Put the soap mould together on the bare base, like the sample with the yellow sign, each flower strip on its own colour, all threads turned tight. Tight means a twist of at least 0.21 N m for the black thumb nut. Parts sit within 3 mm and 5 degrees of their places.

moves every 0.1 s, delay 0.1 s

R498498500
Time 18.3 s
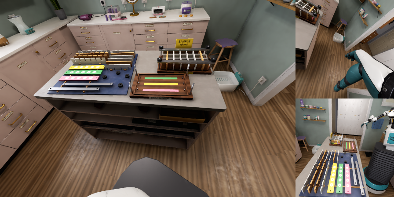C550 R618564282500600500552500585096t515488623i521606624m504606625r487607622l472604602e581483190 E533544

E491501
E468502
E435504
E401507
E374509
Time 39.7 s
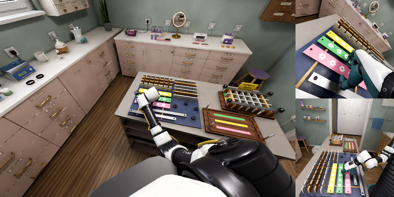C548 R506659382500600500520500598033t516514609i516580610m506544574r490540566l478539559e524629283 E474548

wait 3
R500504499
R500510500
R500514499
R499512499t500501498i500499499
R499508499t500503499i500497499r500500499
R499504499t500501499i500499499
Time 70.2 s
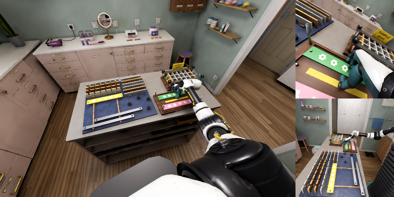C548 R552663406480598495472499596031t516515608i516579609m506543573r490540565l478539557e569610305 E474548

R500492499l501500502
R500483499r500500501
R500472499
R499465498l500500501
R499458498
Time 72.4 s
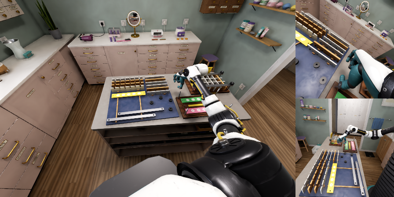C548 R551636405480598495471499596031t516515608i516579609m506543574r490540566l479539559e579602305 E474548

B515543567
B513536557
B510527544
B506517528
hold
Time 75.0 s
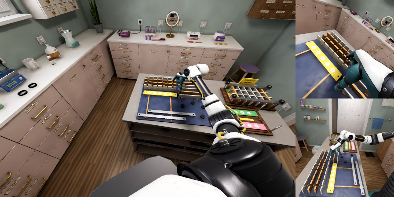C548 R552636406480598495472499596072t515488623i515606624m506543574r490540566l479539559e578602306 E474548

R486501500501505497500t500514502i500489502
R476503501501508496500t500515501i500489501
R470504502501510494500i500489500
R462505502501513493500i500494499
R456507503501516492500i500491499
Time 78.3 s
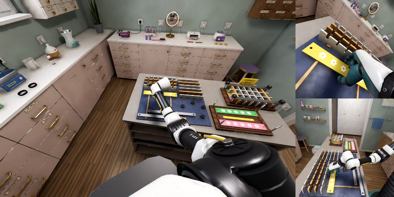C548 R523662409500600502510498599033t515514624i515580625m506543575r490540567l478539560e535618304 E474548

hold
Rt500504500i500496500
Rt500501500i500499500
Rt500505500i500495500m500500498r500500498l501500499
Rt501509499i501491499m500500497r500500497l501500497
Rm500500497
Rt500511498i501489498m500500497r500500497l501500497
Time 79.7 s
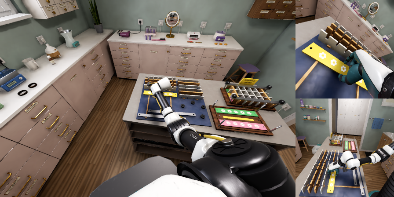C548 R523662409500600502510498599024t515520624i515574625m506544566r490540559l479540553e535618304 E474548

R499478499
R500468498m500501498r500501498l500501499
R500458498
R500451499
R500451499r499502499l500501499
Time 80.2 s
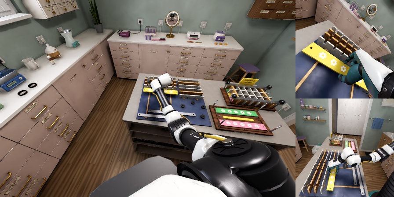C548 R523649409500600503510497599024t515520624i515574625m506545563r490542556l478541551e536617306 E474548

R499460499
R499473498
R499486498
hold
hold
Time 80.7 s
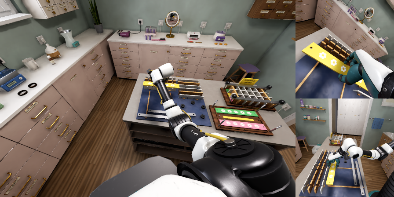C548 R523636409500600502510498599025t515520624i515574625m506545563r490543555l478542551e536614309 E474548

hold
hold
B500499497
B499497487
B497493472
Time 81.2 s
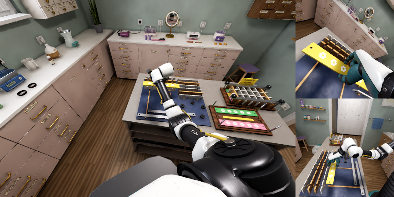C548 R523636409500600502510498599025t515520624i515574625m506545563r490543555l478542551e537614309 E474548

B495489456
B494486444
B492483434
B491481427
B491481423
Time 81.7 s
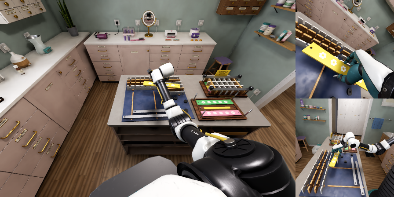C548 R523636409500600502510498599025t515520624i515574625m506545563r490543555l478542551e537615309 E474548

B491481422
B492482427
B492483433
B494486443
B495489456
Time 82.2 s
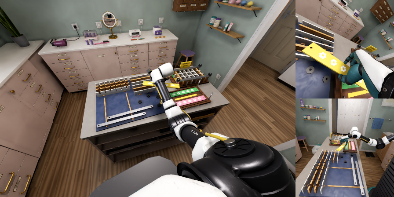C548 R522636409499600502510498599025t515520624i515574625m506545563r490543555l478542551e535614309 E474548

B497492469
B498496485
hold
hold
hold
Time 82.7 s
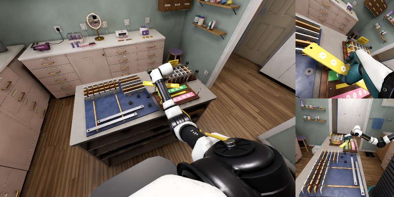C548 R522636409500600502510498599025t515520624i515574625m506545563r490543555l478542551e536614309 E474548

R501498499
hold
hold
hold
hold
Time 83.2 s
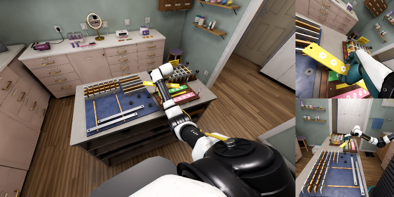C548 R523636409500600502510498599025t515520624i515574625m506545563r490543555l478542551e536614309 E474548

R506498498500497500500
R514498497500494500500
R525498496500489500500
R532498495500485500500
R542497495501481500500
R548498494501479500500
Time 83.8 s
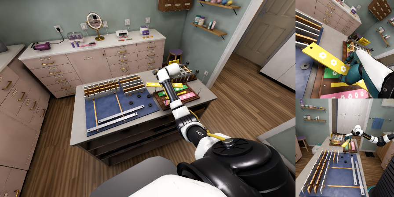C548 R533636408500600502494498600025t515520624i515574625m506545563r490543555l478542551e552614308 E474548

R550500493501478499500
R546503493500479499500
R536513495500484500500
R524525497500490501500t499510498
R511536498500495501500
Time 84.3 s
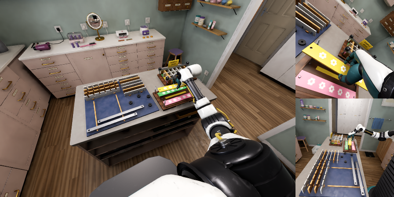C548 R553640406500600503464497593025t515520624i515574625m506545563r490543555l478542551e574606305 E474548

R503538498500497500500
R499534498
R499526499
R500514499
Rt502510499
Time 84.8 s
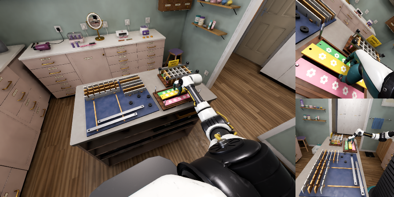C548 R555656406499600502460498592025t514520624i515574625m506545563r490543555l478542551e571610303 E474548

hold
hold
hold
R500498499500501500500
R501498499500502500500
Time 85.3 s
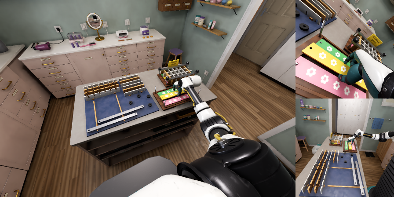C548 R555656406499600503460497592025t515520625i515574625m506545563r490543555l478542551e571610303 E474548

R501498499500502501500
R501498499500502501500
R501498499
hold
hold
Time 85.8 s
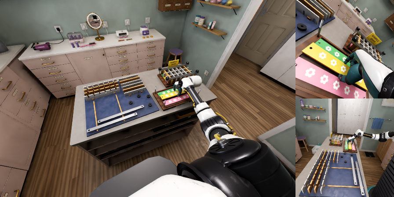C548 R556657406498600502463497593025t515520625i515574625m506545563r490543555l478542551e571610303 E474548

hold
hold
R499498498500500499500
R499497498500499499500
R499497499499498499500
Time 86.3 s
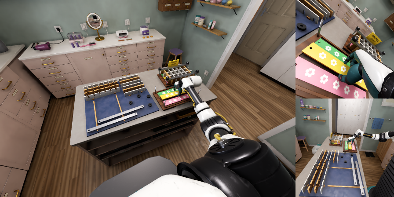C548 R556657406499600502462498593025t515520625i515574625m506545563r490543555l478542551e571610303 E474548

R500497499499498499500
hold
R499498499
hold
hold
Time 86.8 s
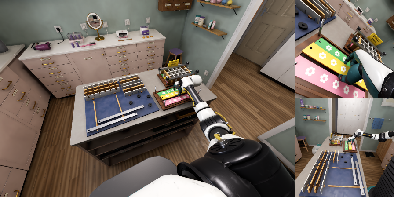C548 R556657406500600501461499592025t515520625i515574625m506545563r490543555l478542551e570609304 E474548

hold
R499499499
R499500499
R499501499
R499501499
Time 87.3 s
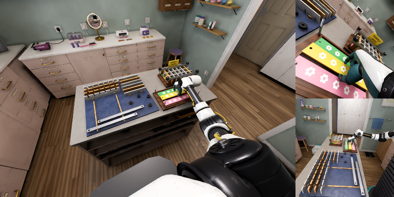C548 R556657406500600501461499592025t515520625i515574625m506545563r490543555l478542551e570610304 E474548

hold
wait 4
Rt500505499i500495499
Rt499500500i500499500
Rt500498500i500502500
Rt500496500i500504500
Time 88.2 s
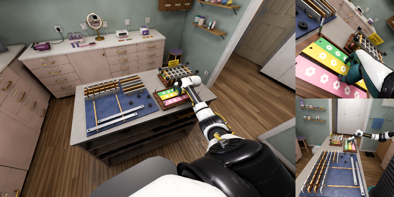C548 R556658406500600501461499592026t514518625i515575625m506545563r490543555l478542551e570610304 E474548

Rt500494500i500506500m500499503r500499502l500499501
Ri500504500m500500506r501496504l501497503
Rt500498500m500500506r500499505l501498506
Rt501500500m500500506r500499503l501499504
Rm500499505r500501505l500500502
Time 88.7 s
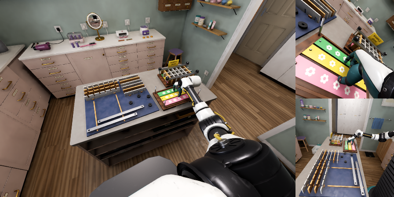C548 R556658406500600501461499592034t514513625i515580625m506544569r490541560l478540555e570610304 E474548

Rm500499504l500500502
hold
Rr500500502
R499494499l500500502
R499486499r500499501
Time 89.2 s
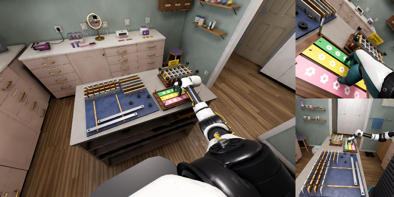C548 R556658406500600501461499592033t515513625i515580625m506543574r490541565l478540558e570610304 E474548

R500477499r500499501
R500470498l501499501
R500466498
R500461498
R499463499
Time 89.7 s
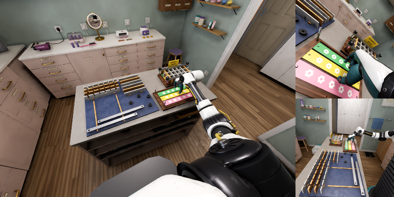C548 R556645406500600501461499592033t515513625i515580625m506543574r490540566l479539560e574606305 E474548

R499468499
R499479499
hold
R499496498
hold
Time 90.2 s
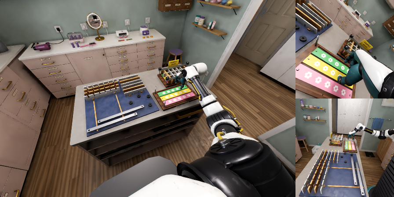C548 R556636406500600501461499592033t515513625i515580625m506543574r490540566l479539560e576603306 E474548

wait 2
B502501503
B507503513
B515507528
B523511544
B530516557
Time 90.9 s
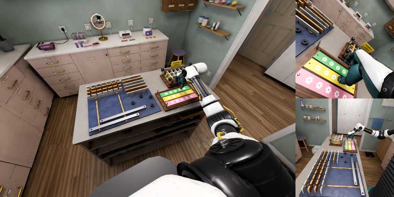C548 R555636407500600502461498592033t515513625i515580625m506543574r490540566l479539560e572604310 E474548

B535519567
R497499501 B538520573
R499497499500500499500 B540521577
R501498498 B540521576
B539521574
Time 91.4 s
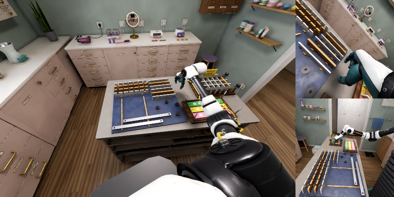C548 R556636406500600501461499592033t515513625i515580625m506543574r490540566l479539560e572603309 E474548

B535519567
B529515556
R501497497 B522511543
B515508529
B507504514
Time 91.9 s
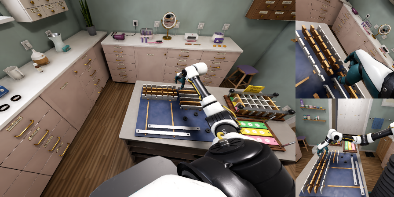C548 R557636405501600501461500592033t515513625i515580625m506543574r490540566l479539560e577603305 E474548

hold
hold
hold
hold
hold
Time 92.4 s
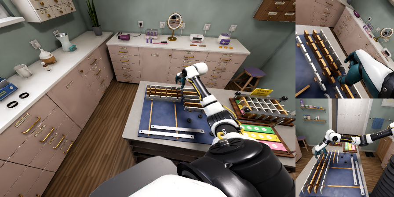C548 R556636406500600501461499592033t515513625i515580625m506543574r490540566l479539560e576603306 E474548

hold
hold
hold
hold
Rt500498500i501503501m500500504
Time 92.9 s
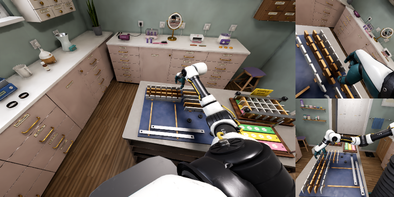C548 R556636406501600501461499592033t515513625i515580625m506543574r490540566l479539560e576603306 E474548

Rt500490501i503511502m499504521
Rt500482500i505518500m498526542
Rt500479498i506517499m499550544
Rt500484498i506514498m501557528
Rm502534508
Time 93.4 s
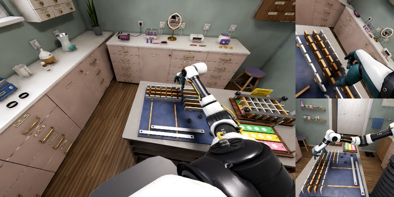C548 R556636406501600501461499592081t515494624i521601626m504579623r490540566l479539560e576603306 E474548

Ri502503499m501518500
hold
hold
hold
hold
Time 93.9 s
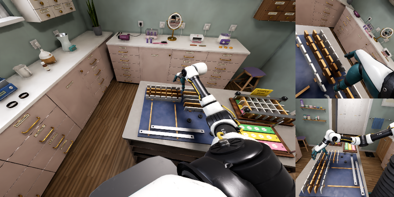C548 R556636406501600501461499592096t515488623i523604625m506607625r490540566l479539560e576603306 E474548

R494499502500503500500t500513502i500492501m500492500
R488500506501506500500t500517502i500488501m500488500
R480502510501510501500t500515501m500488500
R475504514502514501500t500510500m500488500
R468506518502518501500t500510500i501494499m500488500
R462507522502520501500t500513500i500492499m500488500
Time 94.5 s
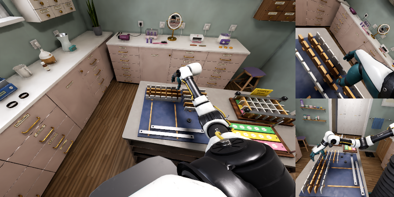C548 R549638411499600502475497597069t515507625i523591626m506590625r490540566l479539560e562608310 E474548

R461506522502521501500t500511500i500491500m500488500
R463506521502520500500t500509500i500489500m500488500
R469506517502516500500t500509500i500488500m500488500
R475508513502512500500t500509500i500488500m500488500
R486512507502507500500t500511500i500487500m500489500
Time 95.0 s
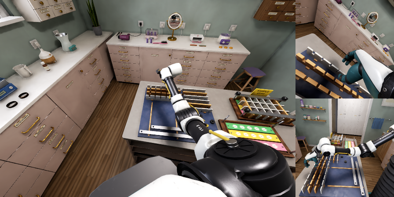C548 R532642421499600505505495600035t515523625i524574626m506571626r490540566l479539560e539608315 E474548

R494515502501504500500t500505500i500489500m500495500
R499511499t500505500m500496500
Rt500505498i500497499m500497499
Rt501511497i499495498m500494498r500500498l500501498
Rt500500499i500499500m501500500r499500500l500501500
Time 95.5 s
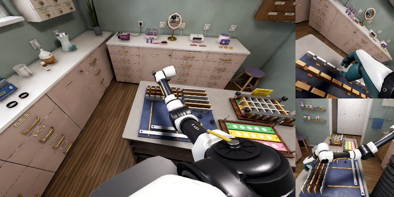C548 R530647422499600506510494599012t515534624i524561625m506561625r490540566l479539560e536608315 E474548

Rt500497501i500501501r500500501l500500501
Rr500500501
Rm500501500
hold
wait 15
R501505498500500499500
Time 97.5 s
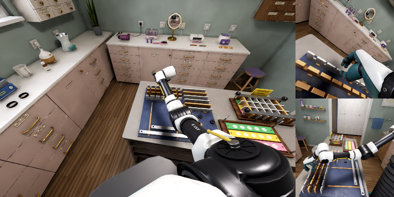C548 R530647422499600506510494599014t515532624i523561626m507561625r490540566l479539560e536608315 E474548

R502512498500500498500
R501517497
R500515498
R499509498
R500503498500500500500
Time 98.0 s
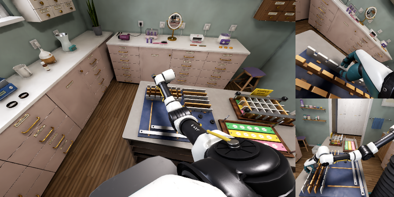C548 R531654422501600506510494599014t515532624i523561626m507561625r490540566l479539560e536609315 E474548

hold
Rt500505500i500494500m500495500
R499497499
Rt500505500i500493499m500495500
Rt500505500i500493499m500495500
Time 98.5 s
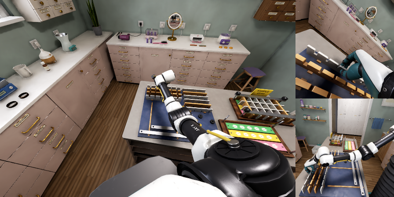C548 R530654422501600506510494599005t515536625i524556626m507557625r490540566l479539560e535609315 E474548

Rt499500500i500499500m500495500
Rm500497500
Rt501509497i499496498m499498498r500500499l500500499
Rt502517494i499493497m499496497r500500497l500500497
Rt502521493i498491497m499494496l501500497
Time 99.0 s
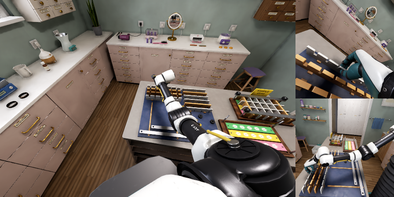C548 R530654422501600506510494599002t515537624i524554625m506555625r490540565l478539559e535609315 E474548

Rt502519493m500493496r500500497
Rt502517493r500500497l501501497
Rt502517494i498490496m499492496
Rr500500497l500500498
Rr500500497l500500498
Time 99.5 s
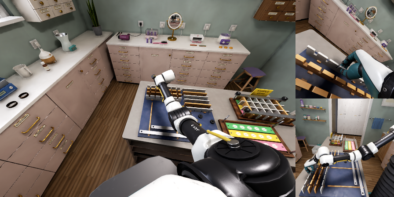C548 R530654422501600506510494599001t515538624i524554626m506554625r490540561l479540555e535609315 E474548

R500495498
R500490498r500501498l500501498
R500483499
R500477499
R499470499r499501498l500501499
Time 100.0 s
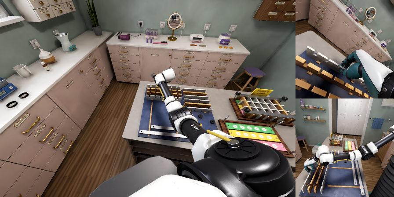C548 R531649422501600506510494599001t515538625i524554626m506554625r490541558l479541552e536608315 E474548

R499462498
R499456499
R500456498r500502499
R499461499
R499469499
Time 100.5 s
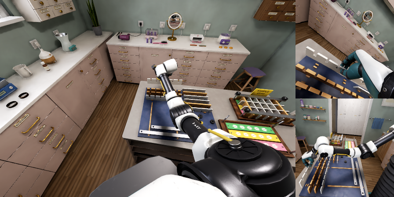C548 R530631422501600506510494599001t515538625i524554626m506554625r490543556l478542551e537605318 E474548

R499480498
R500489498
hold
hold
hold
hold
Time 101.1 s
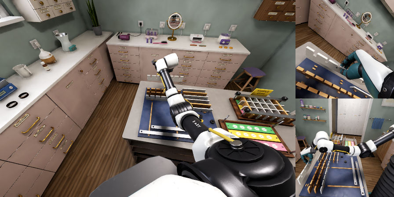C548 R530627422501600506510494599001t515538625i524554626m506554625r490543556l478542551e537604319 E474548

B498499497
B493497487
B485494472
B477491457
B470488444
B464486434
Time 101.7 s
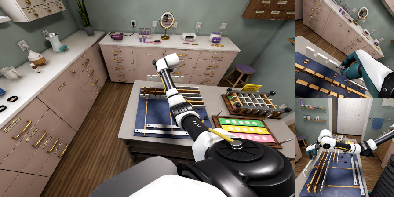C548 R532627421501600505510495599001t515538625i524554626m506554625r490543556l478542551e543604315 E474548

B460485427
B458485423
B459485424
Ri497490496m500493497 B461485426
B465487433
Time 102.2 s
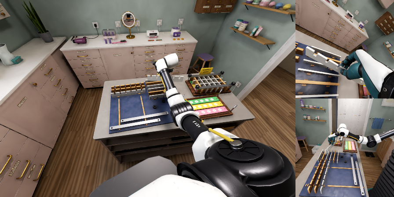C548 R530627422501600506510494599001t515538625i524554626m506554625r490543556l478542551e540604316 E474548

B469489443
B476491455
B484493470
B492496485
hold
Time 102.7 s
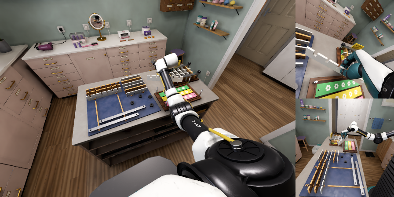C548 R530626422500600506510494599001t515538625i523554626m506555625r490543556l478542551e536604320 E474548

hold
hold
hold
hold
hold
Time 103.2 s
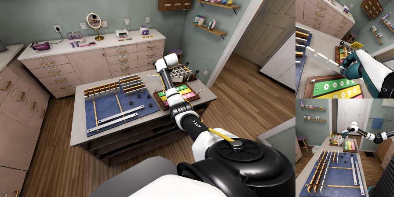C548 R531627422501600505510494599001t515538625i523554626m506555625r490543556l478542551e538604318 E474548

hold
hold
hold
hold
hold
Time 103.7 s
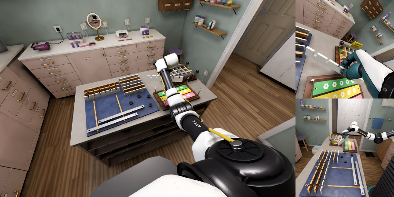C548 R530627422501600506510494599001t515538625i523554626m506555625r490543556l478542551e537604319 E474548

R505498496500497500500
R511498493500494500500
R518498490500490500500
R523497488500486500500
R529497485500482500500
